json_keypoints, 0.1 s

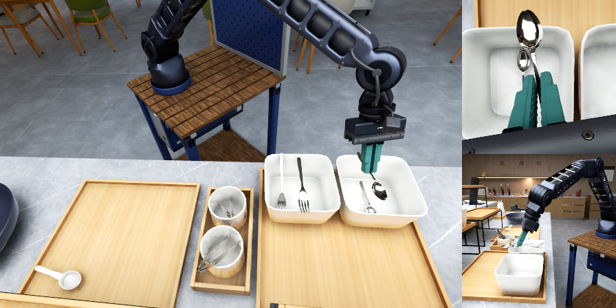R 106 900 185, 23 34 -91, 83 -55 0, 6. Camera 567 1003 674, -37 -55 -74, -77 63 -8
{"arm": {"points": [78.9, 858.9, 294.0, 95.5, 907.4, 184.7, 117.4, 892.9, 184.7]}}

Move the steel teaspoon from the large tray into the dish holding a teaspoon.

{"arm": {"points": [30.1, 902.0, 283.1, 38.8, 940.6, 169.0, 61.2, 925.7, 168.9]}}
